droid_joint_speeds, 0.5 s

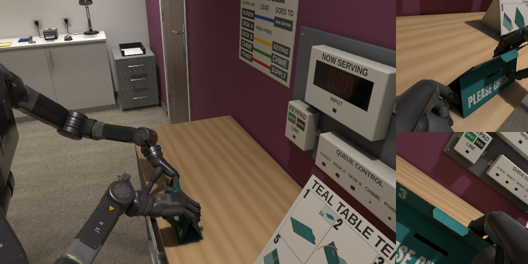R joints 27 43 -54 116 -11 -64 74, 490 -178 50, 41 3 -91, 91 -8 41, 36, tips 15 20 124, 21 71 125, 5 71 125, -13 68 122, -28 68 109. L joints 39 24 -51 82 76 -51 19, 460 -22 19, -41 -60 -69, -88 46 12, 68, tips 15 12 123, 16 -98 126, 6 -43 74, -10 -40 67, -21 -39 60. Torso joints 287. Base. Camera 305 -856 695, 29 84 -46, 94 -34 -3

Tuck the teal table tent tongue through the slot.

[0.00, -0.01, 0.00, -0.02, -0.01, 0.02, 0.00, 0.79, 0.001, 0.007, -0.002, 0.000, -0.005, -0.001, 0.000, -0.002, -0.001, 0.000, 0.000, 0.000, 0.000, 0.000, 0.000, 0.00, 0.00, 0.00, 0.00, 0.00, 0.00, 0.00, 0.32, 0.000, 0.000, 0.000, 0.000, 0.000, 0.000, 0.000, 0.000, 0.000, 0.000, 0.000, 0.000, 0.000, 0.000, 0.000, 0.000, 0.000, 0.000, 0.000]
